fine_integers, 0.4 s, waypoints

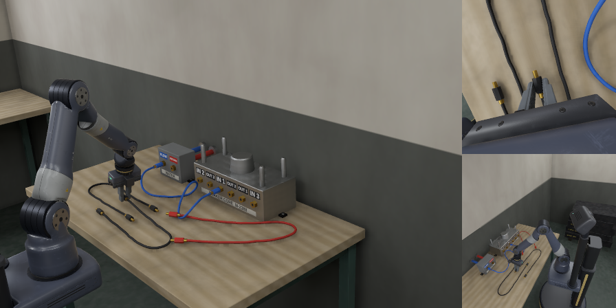R 466 178 37, 5 26 -96, 98 -17 0, 17. Base. Camera -652 -1456 938, 67 65 -36, 68 -74 -6
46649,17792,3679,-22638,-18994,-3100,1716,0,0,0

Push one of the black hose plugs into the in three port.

46836,16575,14704,-23966,-17515,-3312,28,-4,1,1
